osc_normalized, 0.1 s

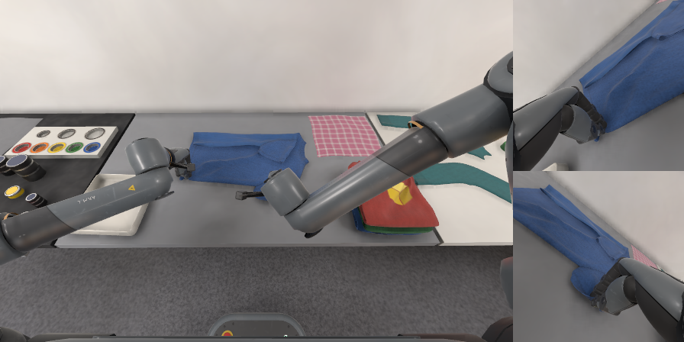R 461 -54 797, 1 -2 -100, 99 -14 1, 0, tips 15 40 124, 24 48 124, 6 52 124, -13 48 121. L 552 228 797, 1 1 -100, -100 0 -1, 0, tips 15 -43 123, 24 -48 124, 6 -52 124, -13 -47 121. Base. Head 0 50. Camera 125 0 1319, 64 0 -77, 0 -100 0

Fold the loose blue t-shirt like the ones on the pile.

[0.003, 0.000, 0.013, 0.000, 0.000, 0.000, 1.00, 0.000, 0.000, 0.000, 0.000, 0.000, 0.000, 0.000, 0.000, 0.000, 0.000, 0.000, 0.000, 0.001, 0.000, 0.006, 0.000, 0.000, 0.000, 1.00, 0.000, 0.000, 0.000, 0.000, 0.000, 0.000, 0.000, 0.000, 0.000, 0.000, 0.000, 0.000, 0.000, 0.000, 0.000, 0.000, 0.000]
